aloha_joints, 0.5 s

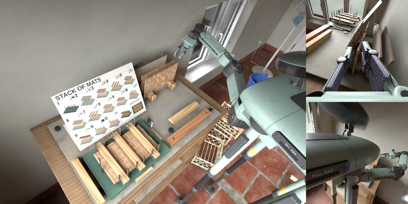R joints 38 91 -73 55 -24 107 -89, 761 73 210, -47 83 -31, 83 53 15, 21. Torso joints 618. Base. Camera -54 702 891, 56 -34 -76, -41 -91 11
[0.660, 1.585, -1.273, 0.962, -0.419, 1.866, -1.553, 0.18, 0.618, 0.000, 0.000, 0.000]

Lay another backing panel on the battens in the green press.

[0.623, 1.380, -1.268, 0.888, -0.341, 1.667, -1.472, 0.18, 0.618, 0.000, 0.000, 0.000]
